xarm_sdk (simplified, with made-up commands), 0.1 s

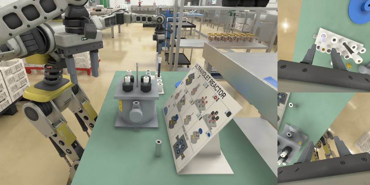R 356 -310 331, 0 0 -100, -43 -90 0, 58. L 410 527 204, 0 0 -100, 39 -92 0, 42. Base. Camera 641 -725 523, -26 85 -45, 96 29 1
right.set_servo_cartesian([355.9, -309.7, 330.8, -179.9, 0.2, -25.4])
right.set_gripper_position(448)
left.set_servo_cartesian([410.2, 527.3, 204.1, 179.8, 0.0, 23.2])
left.set_gripper_position(327)
base.move(0.0, 0.0, 0.0)

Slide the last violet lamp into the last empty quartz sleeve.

right.set_servo_cartesian([355.9, -309.6, 331.0, -179.9, 0.2, -25.4])
left.set_servo_cartesian([410.4, 527.9, 191.2, 180.0, -0.2, 23.2])
